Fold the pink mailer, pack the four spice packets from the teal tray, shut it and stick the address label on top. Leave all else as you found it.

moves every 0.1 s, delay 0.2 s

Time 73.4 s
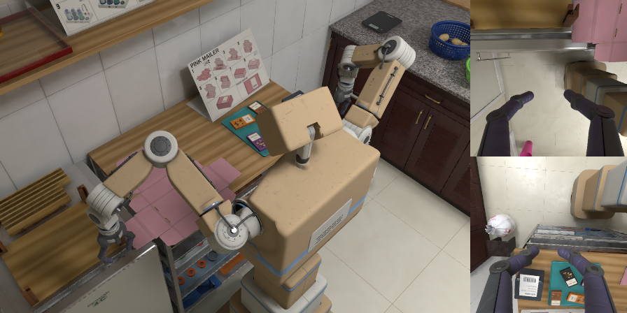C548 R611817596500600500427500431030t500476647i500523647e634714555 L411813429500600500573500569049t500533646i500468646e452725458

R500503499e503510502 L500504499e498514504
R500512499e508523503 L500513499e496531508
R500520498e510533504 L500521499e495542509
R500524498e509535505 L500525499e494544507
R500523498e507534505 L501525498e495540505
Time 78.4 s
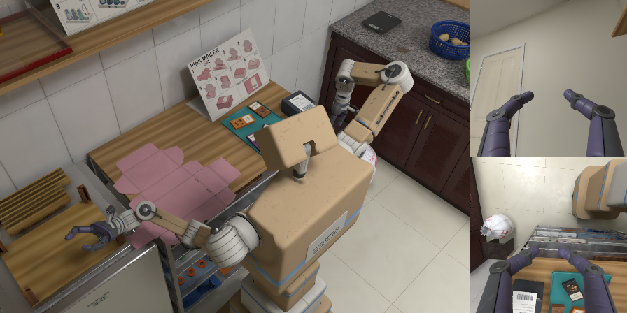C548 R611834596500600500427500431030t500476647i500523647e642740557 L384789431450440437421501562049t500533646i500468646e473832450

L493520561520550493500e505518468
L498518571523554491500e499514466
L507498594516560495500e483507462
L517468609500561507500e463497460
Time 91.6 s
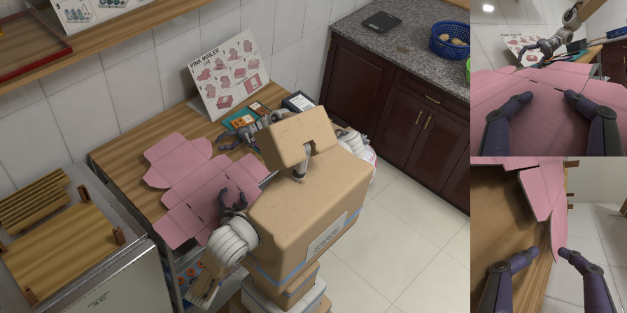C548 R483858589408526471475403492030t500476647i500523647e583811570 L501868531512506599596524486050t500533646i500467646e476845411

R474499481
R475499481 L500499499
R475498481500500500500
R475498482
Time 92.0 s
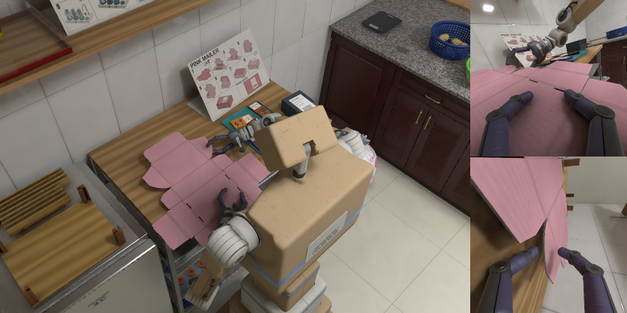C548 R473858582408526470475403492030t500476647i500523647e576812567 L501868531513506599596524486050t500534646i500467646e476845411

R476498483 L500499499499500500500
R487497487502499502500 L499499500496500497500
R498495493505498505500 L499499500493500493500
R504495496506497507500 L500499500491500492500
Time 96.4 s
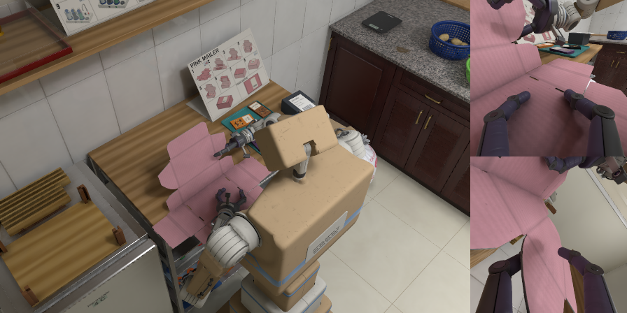C548 R479842564416504446530419449030t500476646i500523647e584811570 L500868532516528595599496484055t500534646i500462647e471843412

R514504532491506496500 Li500503500
R524502531496503498500 Li500503500
R529500532e504493505 Li500504500
R527500529499501500500e500493504 Li500505500
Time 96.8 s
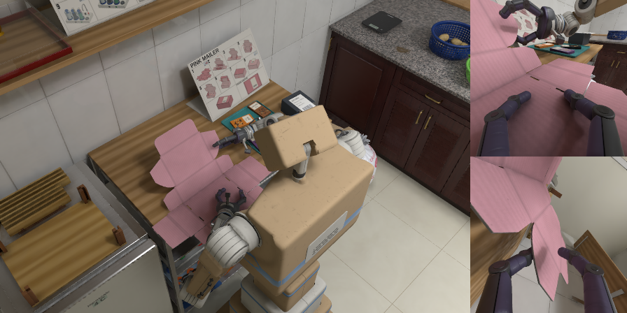C548 R484844577412502452521412458030t500476646i500523647e583811570 L500868532516528595599496484054t500534646i500463647e471843412

R518499518 Li500506499
hold
Li500507499
hold
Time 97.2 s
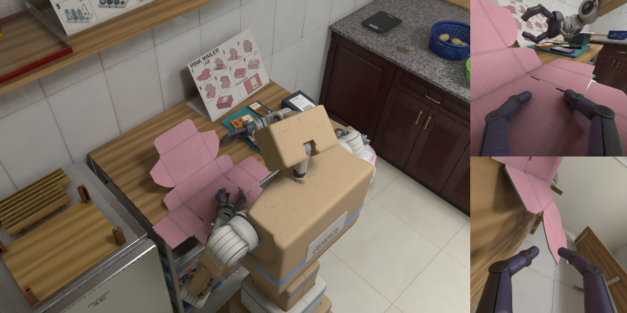C548 R491844585412501452521411459030t500476646i500523647e583809571 L500868532516528595599496485053t500534646i500464647e471843411

Li500507499
Li500508499
R501500497500500498500
R503508493497499488500 Li500509499
R505517489494499478500
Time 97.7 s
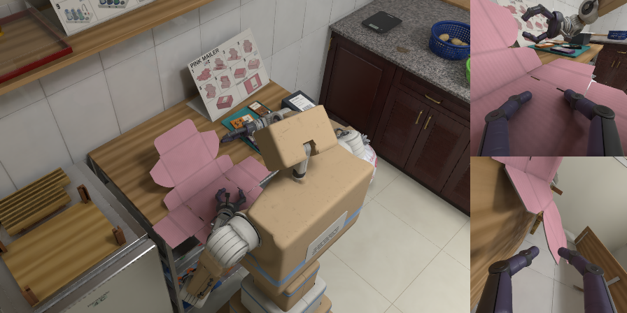C548 R491845585412504452519411459030t500476646i500523647e584809571 L499868532516528595599496485052t500534646i500465647e471843412

R505522486493499473500 Li500509499
R505524485493499471500
R505523485492498471500
R504521485493498473500 L502503498
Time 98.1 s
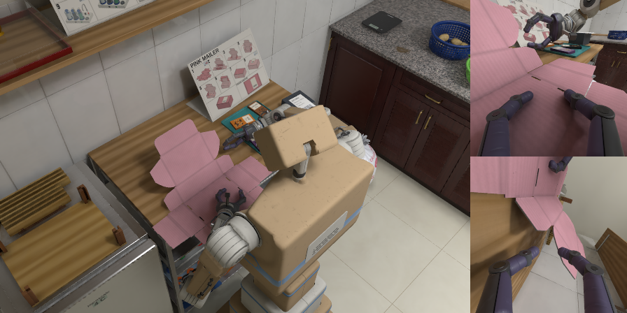C548 R493854580418528450488406468030t500476646i500523647e586804574 L500868532516528595599496485049t500534646i500468647e471843411

R496511481496499483500
R490499477499500493500 Li500506499
R498491474500499497500
R508485475501499498500 Li500499501
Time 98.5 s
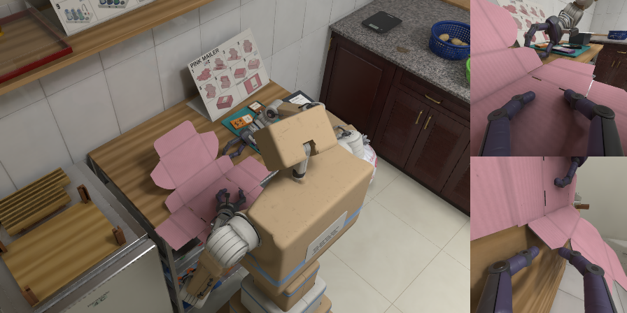C548 R492859573428544447464410474033t500476646i500525647e582801574 L500868531516528595599495485042t500534646i500475645e471843411

R511482474502499498500i500497499 Li500496502
R507482473502499499500 Li500494502
R501485472502499498500 Li500493502
R495489471503500497500t500501500 Li500491502
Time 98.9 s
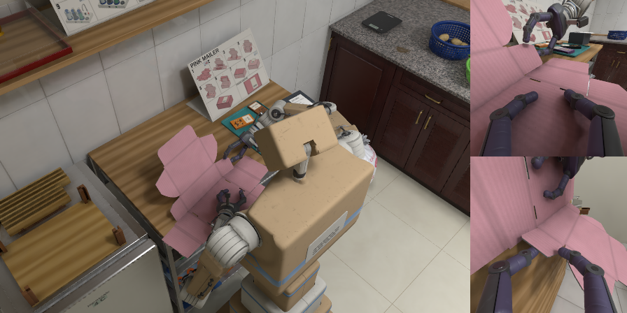C548 R496854564429547447462412472031t500475646i500523646e594801576 L500868531516528595599495485042t500534646i500475645e471843411

R489493472503500497500i500501500 Li500490502
R485497474502500497500t500502500 Li500488503
R480502477502500497500 Li500488503
R477507481502500497500 Li500487502
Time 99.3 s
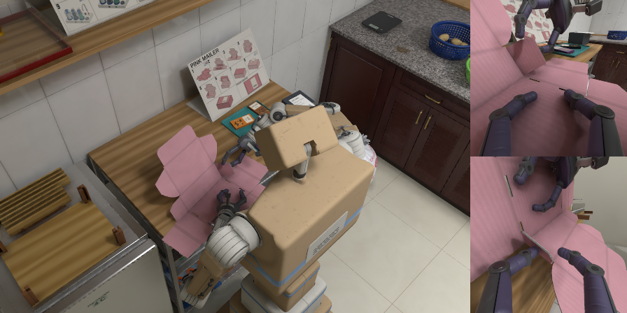C548 R491852552432553449457415469030t500477646i500523646e593802576 L500868531516528595599495485045t500534646i500472646e471843411

R477511487502500497500 Li500488502
R478512491502500497500 Li500488501
R481514495502500497500t500498501i500498500 Li500488501
R485512499502500498500
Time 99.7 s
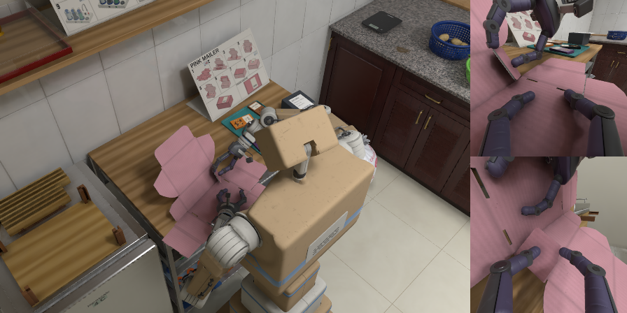C548 R483856547434557450454418467029t500478646i500524646e583803574 L500868532516528595599495484048t500534646i500469647e471843411

R492507500t500498501 Li500489501
R499500499t500498501 L499503499499500499500
R510489500499500502500t500497501
R520481503498500503500
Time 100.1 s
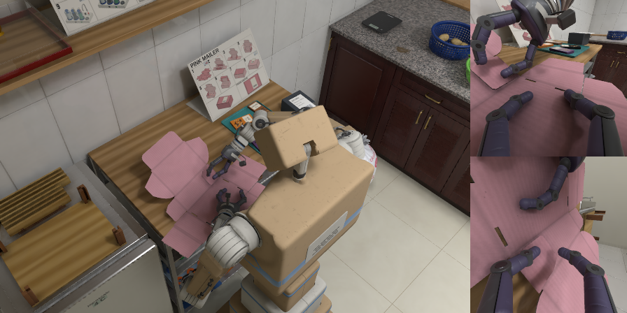C548 R479859547435558451453419465029t500477646i500523647e577804572 L500868532517528595599495484051t500534646i500466646e471843412

R526479508498500504500t500498500
R527483513497500504500
R525489520497500504500t500500499 Li500491501
R521495523497500504500t500501499
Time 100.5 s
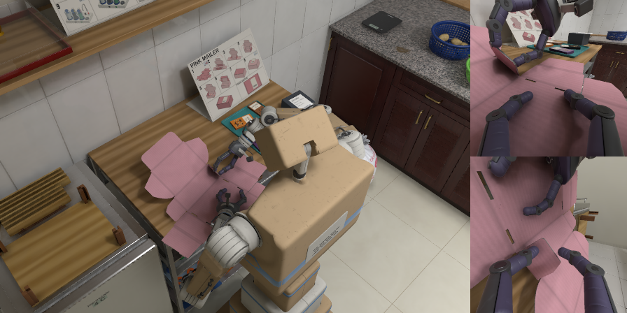C548 R488852551432554450457416468031t500475647i500523647e589802575 L500868532517528595599495484051t500534646i500466646e471843412

R513498516t500501500
R505499506
hold
hold
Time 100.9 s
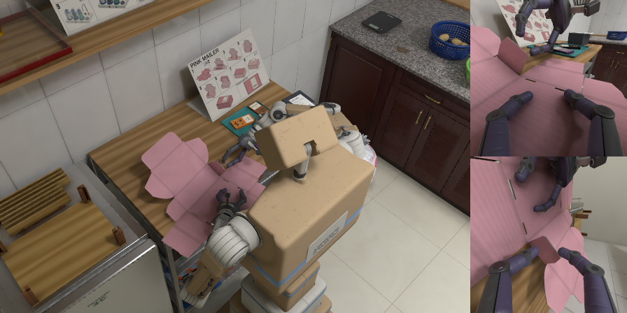C548 R494851557431550448460413470030t500476646i500523647e595802576 L500868532517528595599495484051t500534646i500466646e471843411

Li500492502
hold
R510498498499501502500 L499498499t500487500i500509501
R529496498497503505500 L499490499499501500500i500512500
R544496494495505507500 L494484499496505502500t500488499i500513499
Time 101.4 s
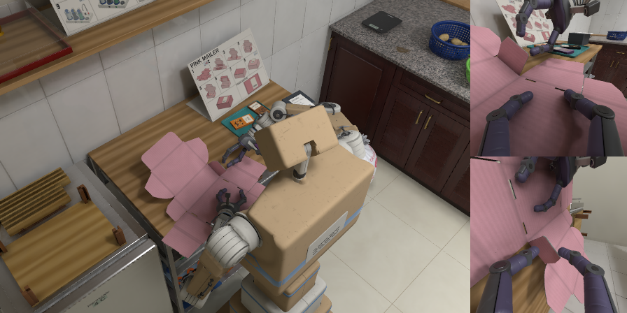C548 R495851557430549448460413471030t500476646i500523647e597802576 L500868531516528595599495484046t500531647i500468647e471843411

R550497488494506509500 L484484497490511506500i500507499
R550500478495507509500e562499484 L475489495485515509500t500498499i500502499
R547503466495508509500 L470494495484517510500t500495499i500507498
R545506456495509509500 L469497495483518510500t500499500i500503500
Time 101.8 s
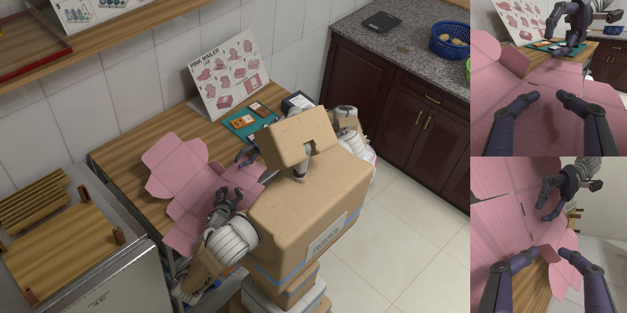C548 R514850553421538452468407480030t500476646i500523647e622803572 L495863531526541588596499472023t500519646i500479647e458836415

R542507453496509508500 L471498495483518510500t500496499i500507498
R537510451496509508500 L470497496483517510500t500501501i500499501
R529514448496509507500 L470497496482517510500t500502501i500499501
R516521448497508506500 L471497496482518510500
